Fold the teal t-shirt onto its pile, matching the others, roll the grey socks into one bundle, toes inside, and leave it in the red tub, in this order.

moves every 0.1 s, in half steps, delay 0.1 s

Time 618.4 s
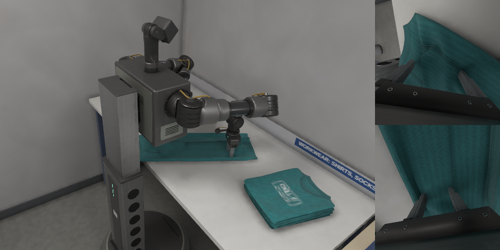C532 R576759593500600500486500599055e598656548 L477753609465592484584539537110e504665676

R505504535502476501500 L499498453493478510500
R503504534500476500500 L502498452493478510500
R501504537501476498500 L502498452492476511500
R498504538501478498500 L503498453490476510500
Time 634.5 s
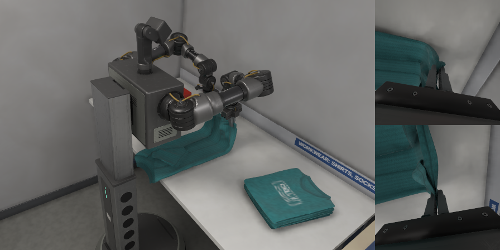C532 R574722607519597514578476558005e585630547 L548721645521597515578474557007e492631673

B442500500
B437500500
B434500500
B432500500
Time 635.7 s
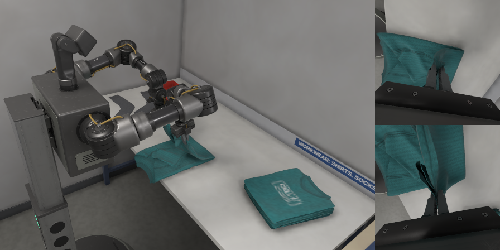C532 R510721560520597515578475557005e521630500 L483721597522596516578473557007e429631626

B475500500
B484500500
hold
hold
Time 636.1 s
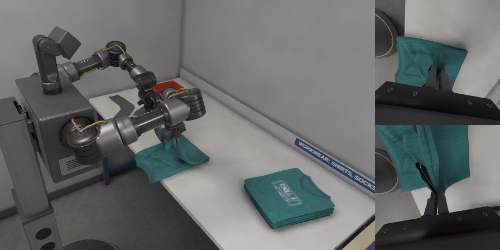C532 R500721552520597515578475557005e512630493 L474721590522596516578473557007e419631618

hold
hold
hold
hold
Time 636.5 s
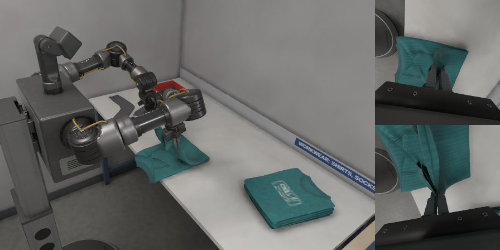C532 R501722553519597514578476558005e511630493 L474721591521596515578474557007e419631618

hold
hold
hold
hold
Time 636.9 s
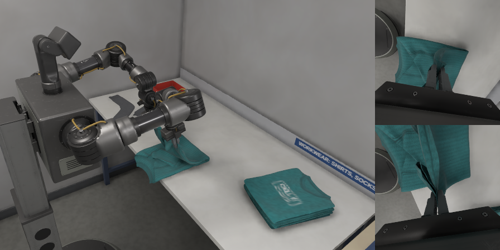C532 R501722553520597514578476557005e511630493 L474721590521596515578474557007e419631618

hold
R497502498501500498500 L495502497501500498500
R493508495502500497500 L492508494
R486516492505500493500 L485516490503500495500
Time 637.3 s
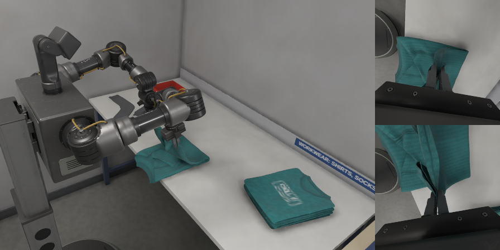C532 R501722552520597515578475557005e512630493 L474721590522596516577473557007e419632618

R481522489506500492500 L480524486505500493500
R476528486507500490500 L473530483506500492500
R475534483508500489500 L471534482509500491500
R475538483508500489500 L472538481509502491500e519516484
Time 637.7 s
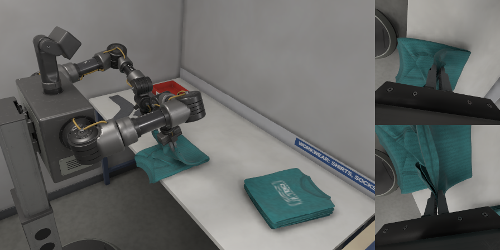C532 R497726550525595518577469556005e511633494 L470726588526595519576468556007e420635619

R476540486508500489500 L475540480507502490500e520504478
R478540487508500489500 L475542483507500490500e520510478
R478542487508500489500 L476542486507500490500
R482540487507500490500 L479540485507500490500
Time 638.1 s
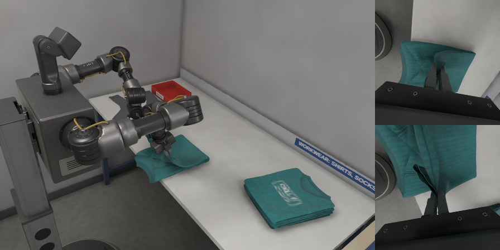C532 R492735547532592524574460554005e510640499 L464735584532592524574460554007e423638615

R482544487507500490500 L478546487509500491500
R484546489507500490500 L482546487509500491500
R484548489507500490500 L484546489507500490500
R487542491507500490500e478540528 L485542490507500490500
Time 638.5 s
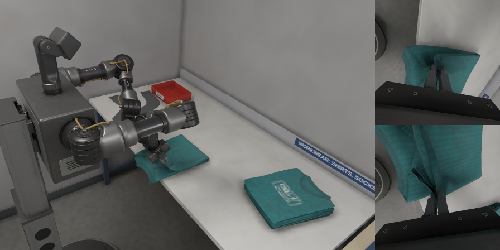C532 R488744545539588528571452552005e507648504 L460744581539588529571452551007e428646610

R489536492506500492500e474522530 L487538491506500492500
R492526494505500493500e478510528 L492528494503500495500
R495516497e483500520 L495516497502500497500
R498508499501500498500e489498512 L497508498
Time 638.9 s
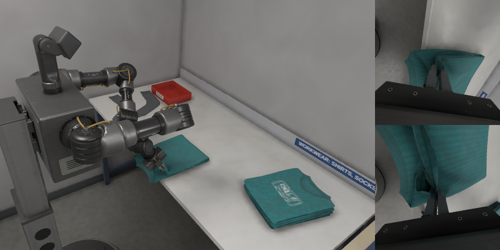C532 R486751543544584532568446550005e502654510 L458752579543584532568446550007e431655605

R500502500
hold
hold
hold
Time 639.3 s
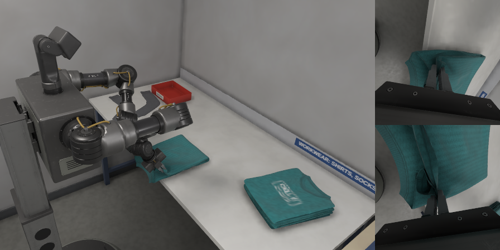C532 R486753543544584532567445550005e501654511 L457753579544584532568445549007e431656605

hold
R500502500498500503500 L500500500498500503500
R501502498495500507510 L499502502495500507505
R501504498491500513505 L499506502491500513500
R498506499486500520512 L498508499486500520508
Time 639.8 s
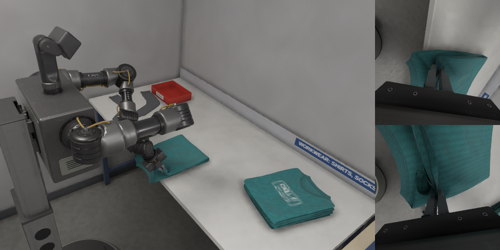C532 R486753543541586530569449551009e502654510 L457753579541586530570449550012e430656606

R498508499483500525500 L498508499483500525500
R497508500482500526516 L498508499481500523509
R497508498484500523500 L498506499483500520500
R495506497487500518500 L497506498486500517500
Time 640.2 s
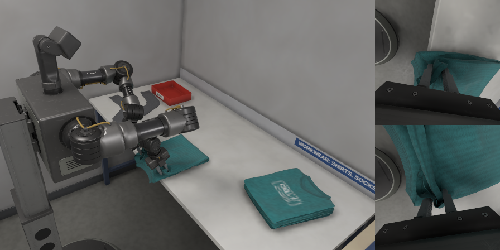C532 R485755543526595519576468556026e507652502 L457755579526594520576467556026e425654613

R492506494492500511500 L495506494491500513500
R489506492495500507500 L490506493494500508500
R482504487498500503500 L485504487
R477504484498500503503 L479504485498500503503e505496496
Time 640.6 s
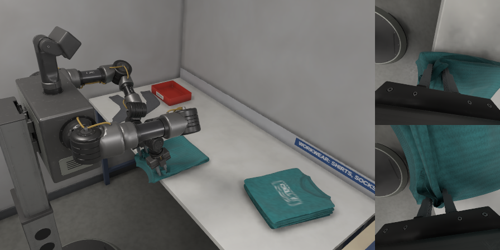C532 R484756541519597514578477557026e509653500 L456756578519597514579477557026e423655615

R471504479e494502508 L471504479e507500493
R467502474499500502500e493500510 L467502477499500502500e507504490
R465500473499500502497 L467502474
R467502474 L469502478499500502497
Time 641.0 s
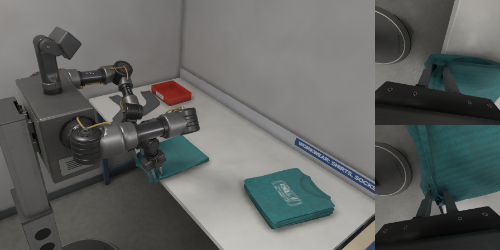C532 R478757537517598513579478558029e508653502 L450757574517598513579478557029e424655614

R475502483 L477500481
R485500490 L485500490
R492500494 L493500495
hold
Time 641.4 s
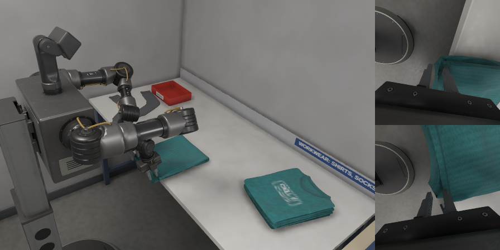C532 R473757533517598513579479558026e507654503 L445757570517598512579479558026e425656613

hold
R500500500500500500503
L500500500500500500503
hold
hold
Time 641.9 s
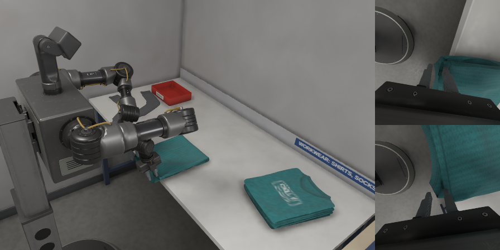C532 R473757533517598512579479558029e507654503 L445757570517598512579479558026e426656613

hold
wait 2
B496500500
B485500500
B469500500
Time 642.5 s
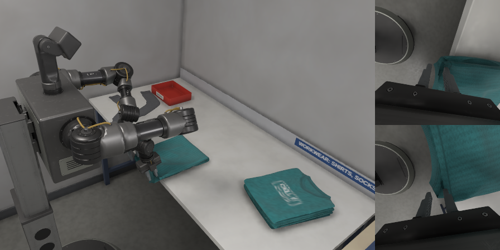C532 R473757533517598512579479558029e506654503 L445757570517598512579479558029e425656612

B456500500
B448500500
B447500500
B453500500
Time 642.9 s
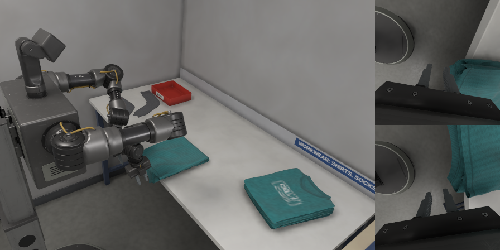C532 R459757523517598512579479558029e492654493 L431757560516598512579479558029e411656602

B462500500
B477500500
hold
hold
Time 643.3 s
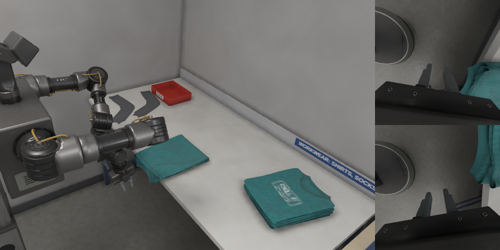C532 R445757513517598513579479558029e479654483 L417757550517598513579479558029e398656592

hold
hold
hold
hold
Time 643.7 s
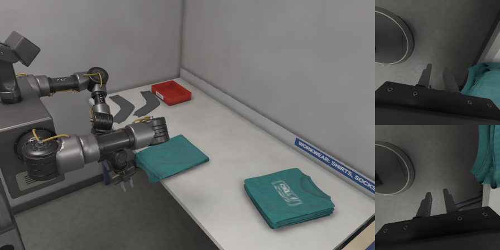C532 R446757513517598512579479558029e479654483 L418757550516598512579479558029e398656592

hold
hold
R503500502503500500500 L503500502500500497500
R502500504508498496506 L505500503501502491505
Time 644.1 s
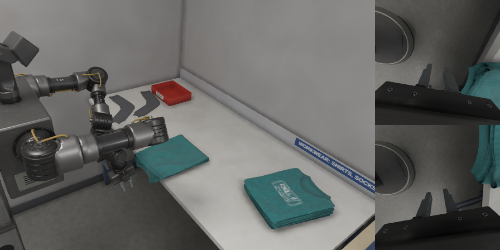C532 R445757513517598512579479558029e479654483 L418757550517598512579479558029e398656592

R504500508515496493500 L509500504501502484500
R509500511521496490512 L513500506503504478507
R516502516526496487500 L518502510505506472500
R516504519529494483506 L522504510506506467506
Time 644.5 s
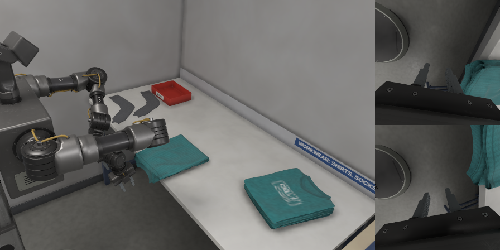C532 R446757515521595522577470557041e480656481 L420757551527595513577471556041e396658594

R516502519529494483500 L522502510505506465500
R515502518530492485506e511540466 L519502511507508466506
R513502516529492483500e517550455 L519502511507508466500
R515502513527494482500e520550443 L520502509507506469500e439550545
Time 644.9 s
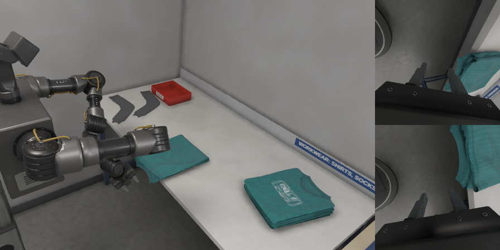C532 R450757519530586542570450552053e482662477 L424757553549586515571450550053e391664598

R511500508518496488500e517532455 L511500508507504480500e426560543
Re509514477 Le419572536
Le421576525
Le425576513
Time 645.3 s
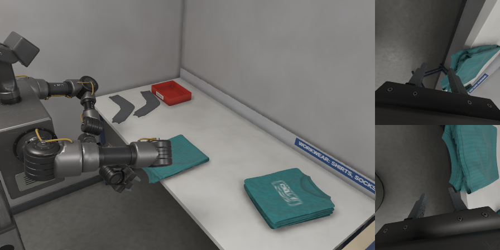C532 R452758520535577553563439547053e485669469 L427758555561577517564439546053e377677606

L500498500e426576504
Le429574497
Le432572489
Le435572481
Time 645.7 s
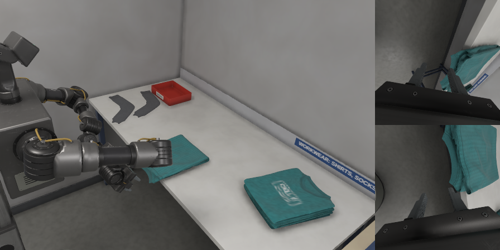C532 R452758520535577554563439547053e485669469 L427758555561577517564439546053e362692607

Le438568474
Le441566469
Le442564464
R500500500 Le445562459
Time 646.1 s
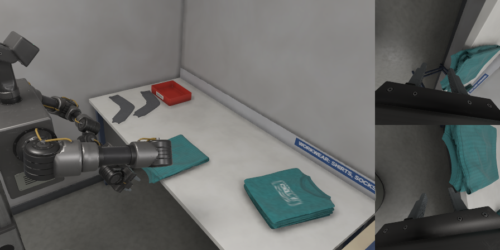C532 R452758520535577554563439547053e485669469 L427758555561577517564439546053e349707602

Le446558455
Le450552453
Le454548451
Le455544449
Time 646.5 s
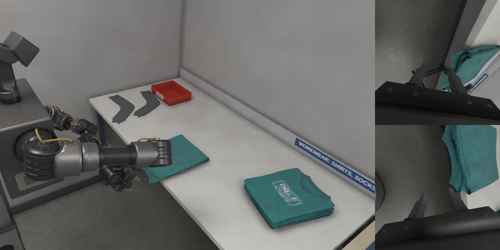C532 R452758520535577554563439547053e485669469 L427758555561577516565439546053e338720593

Le460540450
Le463534452
Le467530453
Le471526455
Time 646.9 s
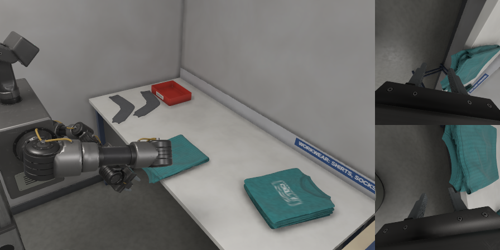C532 R452758520535577554563439547053e485669469 L427758555561577516564439546053e329729582

Le474522460
Le478518462
Le479514463
R499500502500500500506 L503494500501500498506e487508481
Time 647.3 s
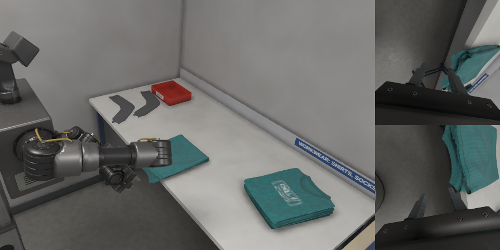C532 R452758520535577554563439547053e485669469 L427758555561577516564439546053e324734571

R500502503504498498500 L512492496503502492500e504478549
R504502505509498494500 L510496502504502488500e519442616
R504504508512496494500e503478507 L505504513504502488500e522434615
R506502509513496492500e497468522 L504506515504502488500e518450576
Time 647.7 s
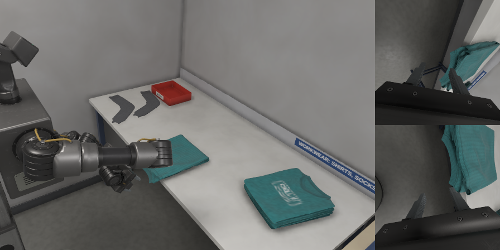C532 R452758521536575556562436546059e485669468 L428757554565574517562436545059e324730579

R509496504510498492500e500484507 L501502508504502491500e511474540
R507492500e510510475
R501496498e514534451 L500498500501500498500
Re514546439 L501500498
